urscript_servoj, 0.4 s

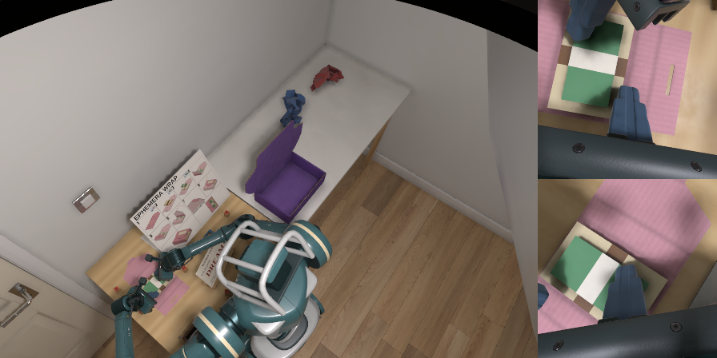R joints 57 -12 -79 65 -141 61 25, 479 221 835, 36 42 -84, 79 -62 3, 0. L joints 33 70 -49 104 -83 65 -62, 406 282 849, 6 -50 -87, -99 -12 -1, 0. Torso joints 400. Base. Camera -175 247 2461, 34 -37 -86, -71 -70 2
servoj([0.9983, -0.2020, -1.3835, 1.1377, -2.4599, 1.0627, 0.4292]) # right
rq_move(255) # right
servoj([0.5812, 1.2190, -0.8554, 1.8237, -1.4569, 1.1278, -1.0791]) # left
rq_move(255) # left
set_torso([0.400])
set_base([0.000, 0.000, 0.0000])

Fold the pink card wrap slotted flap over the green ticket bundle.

servoj([0.9914, -0.2103, -1.3898, 1.1089, -2.4530, 1.0569, 0.4187]) # right
servoj([0.4177, 1.4144, -0.8821, 2.0593, -1.4538, 0.9268, -1.0349]) # left
rq_move(253) # left
set_base([0.000, 0.000, -0.0001])
